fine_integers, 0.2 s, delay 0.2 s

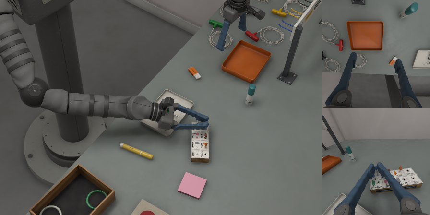R 738 85 67, 70 66 -26, 68 -73 0, 8. L 582 389 161, 0 0 -100, 8 -100 0, 124. Camera 1396 -809 1581, -42 44 -79, 70 72 2
73802,8479,6652,-20428,-8025,-15562,786,58177,38896,16099,31391,1220,4,12400

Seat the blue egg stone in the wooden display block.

73814,8467,5592,-20433,-8025,-15565,530,58178,38893,16100,31391,1219,4,12400
